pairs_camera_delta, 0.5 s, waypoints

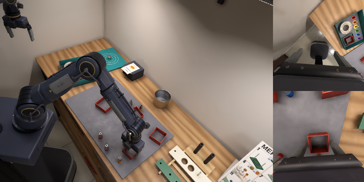R -29 302 937, -12 67 73, 74 55 -38, 79. L -666 -314 1051, -12 67 73, 99 16 1, 110. Base. Camera 1791, 12 -67 -73

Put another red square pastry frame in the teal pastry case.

R: position x=+1 y=-1 z=-2 grip=-18 | base forward=+0 left=+0 turn_left=+0.0
